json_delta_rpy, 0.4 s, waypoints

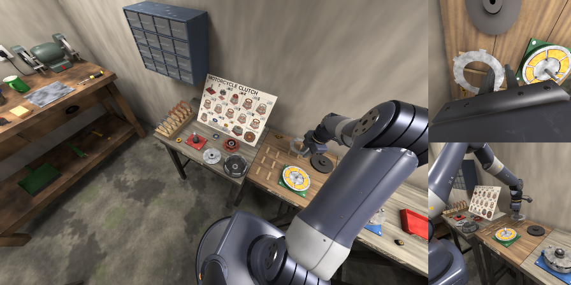R 581 1 79, 0 0 -100, -86 -52 0, 25. Base. Camera 4 192 715, 49 31 -81, 53 -85 0

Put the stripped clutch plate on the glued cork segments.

{"arm": {"position": {"x": -98.1, "y": -21.7, "z": 29.6}, "rotation": {"roll": 0.1, "pitch": 0.2, "yaw": 0.0}, "grip": 0.15}, "base": {"forward": -0.1, "left": -0.2, "turn_left": 0.0}}
